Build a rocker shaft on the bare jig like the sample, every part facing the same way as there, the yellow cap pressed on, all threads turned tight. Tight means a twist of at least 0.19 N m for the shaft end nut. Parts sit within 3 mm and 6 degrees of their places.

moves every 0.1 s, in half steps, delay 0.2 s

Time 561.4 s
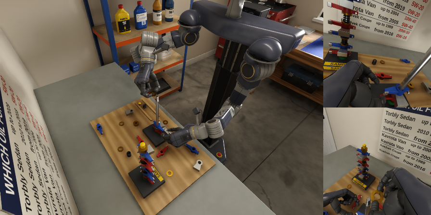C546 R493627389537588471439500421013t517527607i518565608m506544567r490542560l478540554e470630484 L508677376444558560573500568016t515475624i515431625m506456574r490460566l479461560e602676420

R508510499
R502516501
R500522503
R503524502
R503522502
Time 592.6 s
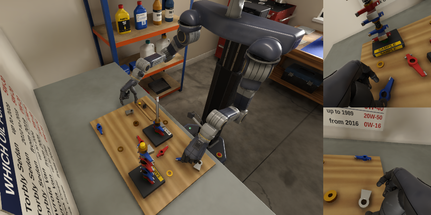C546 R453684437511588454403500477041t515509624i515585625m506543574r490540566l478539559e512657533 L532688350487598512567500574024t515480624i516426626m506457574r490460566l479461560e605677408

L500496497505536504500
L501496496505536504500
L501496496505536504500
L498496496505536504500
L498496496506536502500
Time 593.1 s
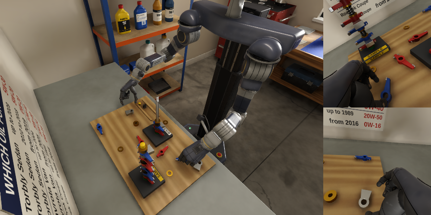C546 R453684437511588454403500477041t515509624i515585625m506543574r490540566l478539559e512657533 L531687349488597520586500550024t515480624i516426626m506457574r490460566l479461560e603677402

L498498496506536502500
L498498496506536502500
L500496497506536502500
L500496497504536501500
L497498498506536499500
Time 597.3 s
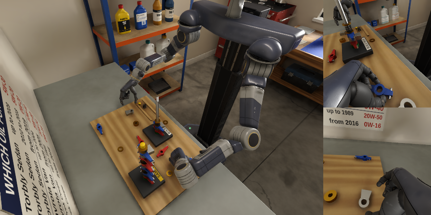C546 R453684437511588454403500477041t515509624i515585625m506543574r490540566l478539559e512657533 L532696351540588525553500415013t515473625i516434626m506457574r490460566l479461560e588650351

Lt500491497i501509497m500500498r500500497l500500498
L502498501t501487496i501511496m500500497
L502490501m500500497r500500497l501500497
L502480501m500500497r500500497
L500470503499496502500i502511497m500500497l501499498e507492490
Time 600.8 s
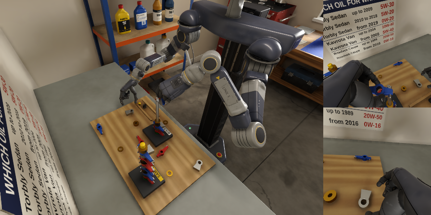C546 R453684437511588454403500477041t515509624i515585625m506543574r490540566l478539559e512657533 L503621384476589540586500551011t515471624i516436625m506455563r489457556l478458551e581630341

R499546467500504500500 L473506523
R501548468e501520471 L472508524
R503538480e502512484 L480508517
R504526491 L490508510
R505516496 L501510506
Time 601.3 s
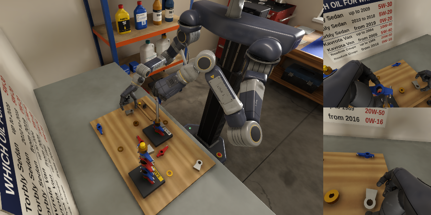C546 R453692431510588454402500479041t515509624i515585625m506543574r490540566l478539559e513661528 L498622388477589540586500551011t515471624i516436625m506455563r489457556l478458551e576630342

R503506500 L504516501
R503502500 L503524500
L503528500502494501500
L504530501500488500500e512518504
R502498501 L503542502500480500500e512520507
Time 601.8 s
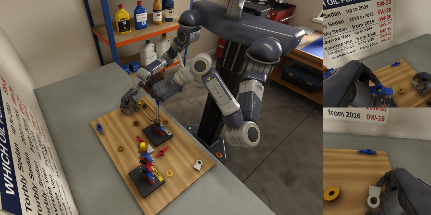C546 R453696430510588454402500479041t515509624i515585625m506543574r490540566l478539559e514662527 L497626388476589540586500551011t515471624i516436625m506455563r489457556l478458551e577633343

L503558502500474500500
L504570501500468500500
L504578501500464500500
L505582504498464499500e511544528
L505580504498464499500e509540529
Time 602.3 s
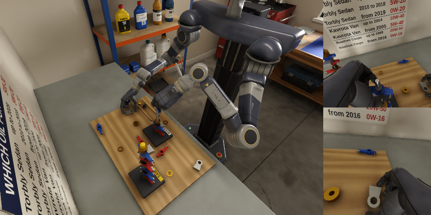C546 R453696430510588454402500479041t515509624i515585625m506543574r490540566l478539559e514662527 L497640388469588535574500568011t515471624i516436625m506455563r489457556l478458551e581641347

L505570504499466502500t502489497e507536528
L503562502499472502500
L503548502498482499500
L502532501498490499500
L502514501
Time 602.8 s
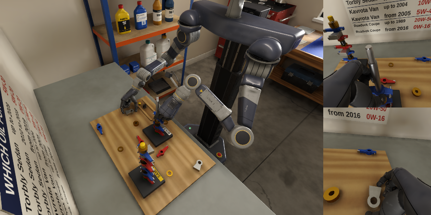C546 R453696430510588454402500479041t515509624i515585625m506543574r490540566l478539559e514662527 L497662389459588522548500588011t515471624i516436625m506455563r489457556l478458551e584654356

L503504500
hold
hold
hold
Rt500504500i500495500 Lt500494498i500506498
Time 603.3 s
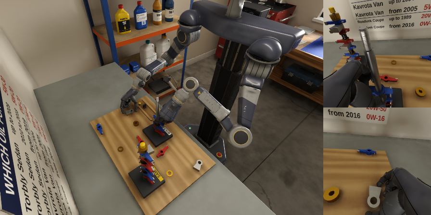C546 R453696430510588454402500479041t515509624i515585625m506543574r490540566l478539559e514662527 L497665389458589520545500589011t516471624i516436625m506455563r489457556l478458551e585655357

L502500501502500501500t500499500i500501500
Rt500504500i500495500 Lt500501500i500499500
Rt500504500i500495500 Lt500502500i500497500
Ri500495500 L503498500t500503500i500496500
Rt500503500i500495500 Lt500507500i500493500m500501502r500501502l500501501
Rt500501500i500499500 Lt500507500i500493500m500501506r500501504l500502504
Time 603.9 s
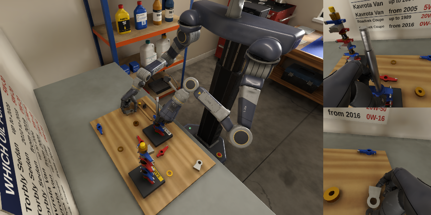C546 R453696430510588454402500479032t515514624i515578625m506543574r490540566l478539559e514662527 L497666389458588521545500589014t516474624i515434625m506455563r489457556l478458551e585655357

Rt500505499i500495499m500500499l501500499 Lm500502507r500502507l501503504
Rt501510499i501491499m500500497r500500497l501500497 Lm500501507l501501505
Rt501511499i501489499 Lm500500506r500500503
Rm500500497r500500497l501500497 Lm500499504r500500502l500500503
Rt500512499i501487498m500500497r500500497l501501498 Lr500500502
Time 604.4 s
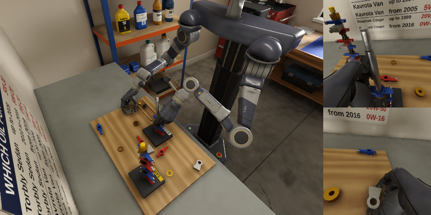C546 R453696430510588454402500479029t515515624i515576625m506544571r490540563l479539557e514662527 L497665389458588521545500589024t516481624i515426625m506457572r490459563l478460556e585655357

Rm500500497l501501498 Lr500500502
Rm500500497r500500497l500500498 Lr500500502l501500502
hold
Rt501513498m500500497r500501497l500500498
hold
R502500501m500500497r500501498l500501498
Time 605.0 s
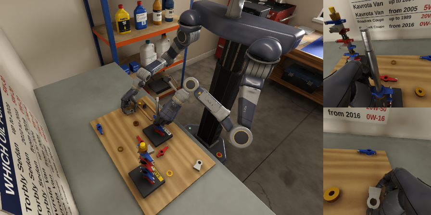C546 R453696430510588454402500479029t515515624i515575625m506544566r490540559l479540553e514662527 L497665389458588521545500589025t516481624i515426625m506457574r490460566l479461560e585655357

hold
Rm500501498r500501499l500501499
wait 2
R502490501r499501499l500501499 L502490501
R503480500 L503480500
R504468498500498500500 L509472494498504499500
R506460495500494500500 L517466487498510496500e501480478
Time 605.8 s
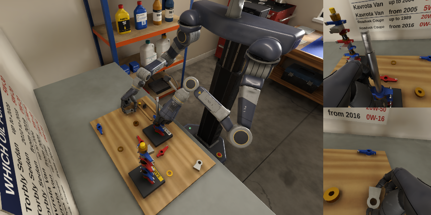C546 R453694430510588454402500479030t515516624i515576625m506545563r490542556l478542551e513662527 L497663389458588521545500589025t516481624i515426625m506457574r490460566l479461560e584654356

R515444483500482500500 L520454483496520495500e505468469
R522434474500472500500 L519442477494528491500
R528432469500466500500 L514440471493532490500
R532436464500462500500e434450501 L511446466491534488500
R531440461500462500500e434450496 L508458459490534490500
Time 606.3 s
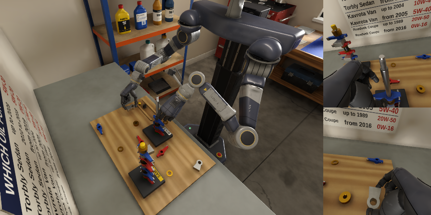C546 R458679425519588457408500460030t515516624i515576625m506545563r490542556l478542550e502654529 L502651383469592525562500578025t516481624i515426625m506457574r490460566l479461560e585646348

R531444461498462499500e440454488 L506474455490534493500
R531446461498462499500e444458481 L503502455490534493500
R529446461499462502500e447458474 L503526460489534492500
R529448461499462502500e449460468 L501540466488534493500
R529450461498464499500e453462463 L500546473489534494500
